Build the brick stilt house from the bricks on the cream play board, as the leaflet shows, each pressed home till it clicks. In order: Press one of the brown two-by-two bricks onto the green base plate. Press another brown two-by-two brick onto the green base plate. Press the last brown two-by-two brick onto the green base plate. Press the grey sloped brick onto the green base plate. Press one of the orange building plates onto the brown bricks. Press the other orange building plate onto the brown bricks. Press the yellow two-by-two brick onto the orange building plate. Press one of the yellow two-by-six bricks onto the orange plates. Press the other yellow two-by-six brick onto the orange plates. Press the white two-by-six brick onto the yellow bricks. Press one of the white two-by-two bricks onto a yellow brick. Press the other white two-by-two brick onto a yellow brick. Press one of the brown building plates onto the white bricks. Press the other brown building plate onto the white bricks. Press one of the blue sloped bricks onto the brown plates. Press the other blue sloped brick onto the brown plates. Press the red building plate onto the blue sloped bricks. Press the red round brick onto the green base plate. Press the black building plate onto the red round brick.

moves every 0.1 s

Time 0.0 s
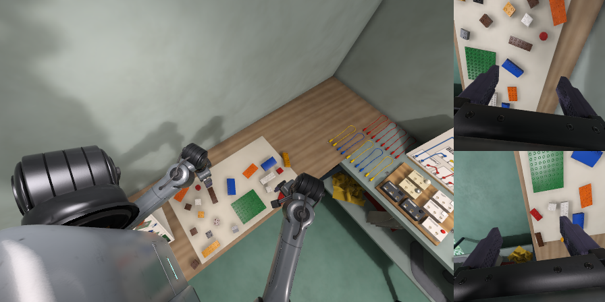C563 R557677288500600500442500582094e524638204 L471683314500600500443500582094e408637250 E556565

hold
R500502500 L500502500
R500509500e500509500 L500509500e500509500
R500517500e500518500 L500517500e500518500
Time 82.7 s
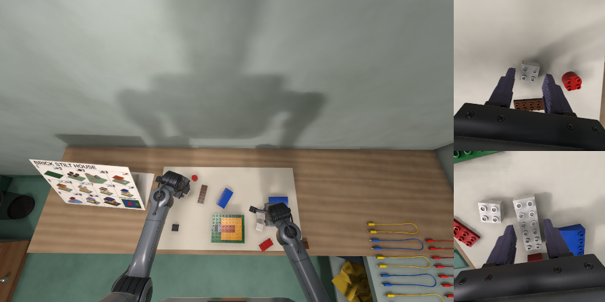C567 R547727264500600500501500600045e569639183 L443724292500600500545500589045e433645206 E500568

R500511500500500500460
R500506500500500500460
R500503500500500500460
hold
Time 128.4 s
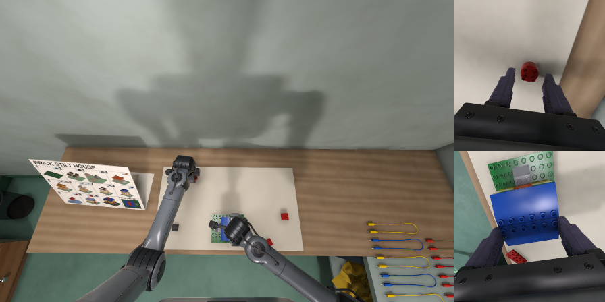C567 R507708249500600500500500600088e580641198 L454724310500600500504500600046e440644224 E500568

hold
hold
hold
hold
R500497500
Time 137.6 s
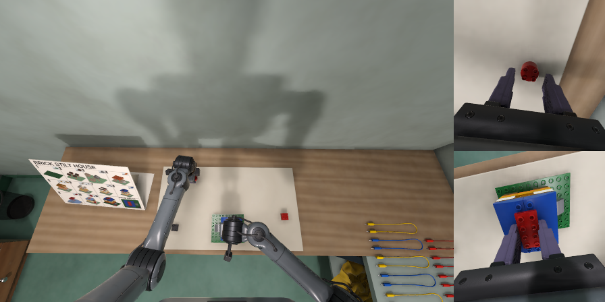C567 R503708249500600500400500499031e576643201 L454724310500600500504500600046e440644224 E500568

R500502500 L499516500
R500501500 L499515500
R500501500500500500510 L500510500500500500460
R500501500500500500508 L500506500500500500460
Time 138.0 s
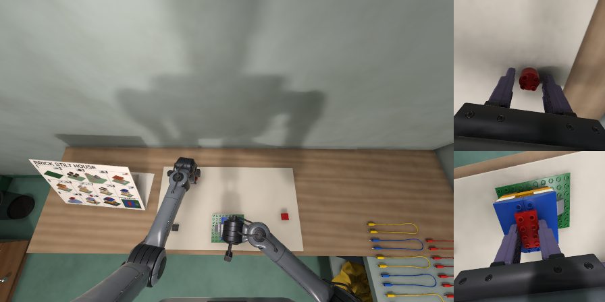C567 R503708249500600500400500499031e576643200 L454730310500600500504500600046e440643227 E500568

L500503500500500500460
L500501500500500500460
L500500500500500500469
hold
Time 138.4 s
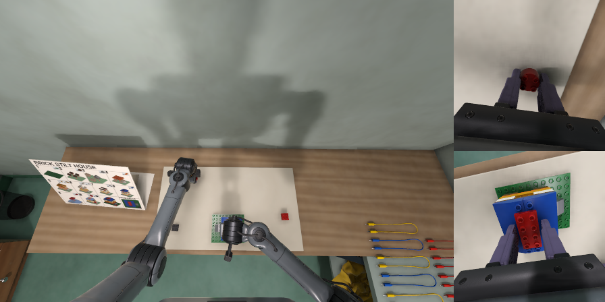C567 R503709249500600500400500499039e576643201 L454731310500600500504500600030e440643227 E500568

hold
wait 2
R500489500 L500488500
R503477500 L500475499
R515471500e487496469 L501465495
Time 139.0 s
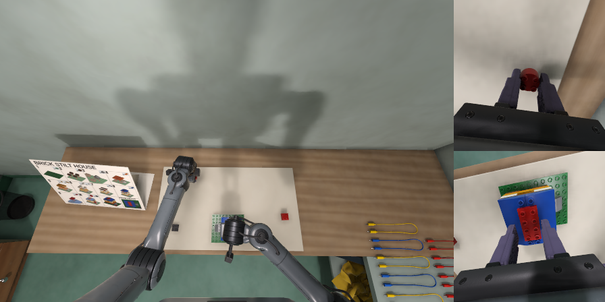C567 R505702249500600500400500499039e574642197 L454723310500600500504500600030e440644225 E500568

R531471501 L505462489
R545481501 L517477471499499500500
R554494501 L528497453
R559505501 L532507444500498500500
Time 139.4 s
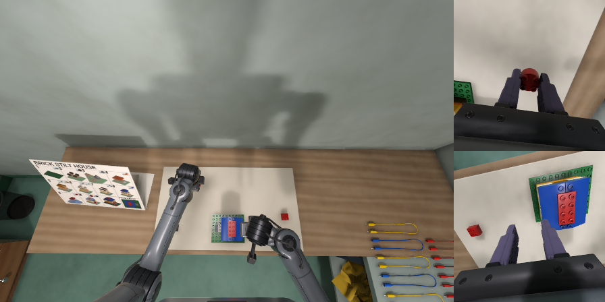C567 R522695250500600500400500499039e572638179 L461715299500600500503500600030e438645212 E500568

R556512502 L532508445
R549515503 L531508446500499500500
R541517502 L531509447499499500500
R528516501 L528511452499499500500e491497481
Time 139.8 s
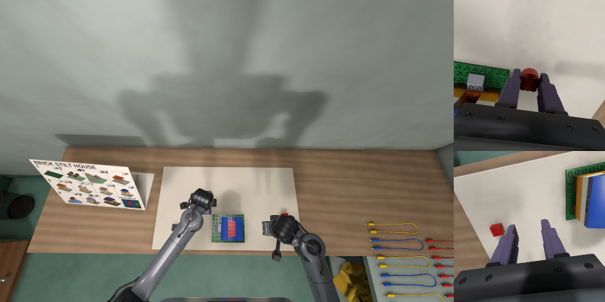C567 R545702251500600500400500500039e571633170 L477719272500600500500500600030e432644198 E500568

R516513501 L524512460500499500500
R507507502 L516512472
R501502501500500500500 L508511484
L504508494
